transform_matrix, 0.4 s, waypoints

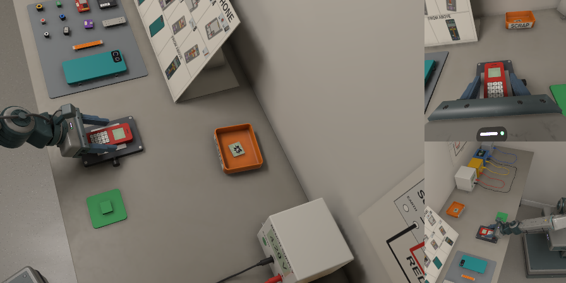R 611 146 39, 76 -25 -60, -32 -95 -1, 66. Base. Camera 422 -360 975, 36 32 -88, 77 -63 9
matrix: 0.561 -0.317 0.764 0.611 -0.198 -0.948 -0.248 0.146 0.804 -0.012 -0.595 0.039; gripper: 0.066
base: 0.000 0.000 0.000

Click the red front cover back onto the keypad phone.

matrix: 0.565 -0.317 0.762 0.606 -0.191 -0.948 -0.253 0.148 0.802 -0.003 -0.597 0.049
